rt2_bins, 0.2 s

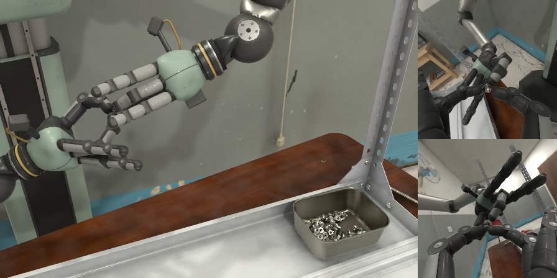R 410 81 985, 27 86 43, 94 -14 -32, 3, tips 0 -12 129, 23 96 135, 0 8 130, -23 96 135. L 411 83 988, -29 -86 -42, -74 48 -47, 15, tips 0 17 128, 23 -103 129, 0 -15 131, -23 -101 131. Camera 990 -105 1313, -72 44 -54, 53 85 0

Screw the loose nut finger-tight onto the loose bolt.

0 128 128 128 128 128 128 255 128 128 128 128 128 128 128 128 128 128 128 128 128 128 128 129 128 130 225 128 128 128 128 128 128 128 128 128 128 128 128
